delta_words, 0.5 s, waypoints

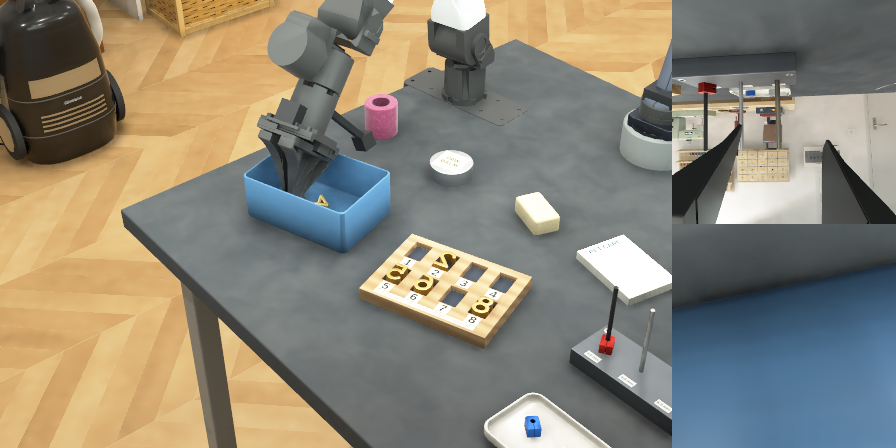R -88 773 1085, -41 72 -56, 81 1 -58, 3. L 369 703 754, -72 48 -50, 46 -21 -86, 75. Camera 797, -2 60 80, 100 4 0

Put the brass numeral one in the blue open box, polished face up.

R right 1 up 2 away 1 tipaway 0 open 15 L right 0
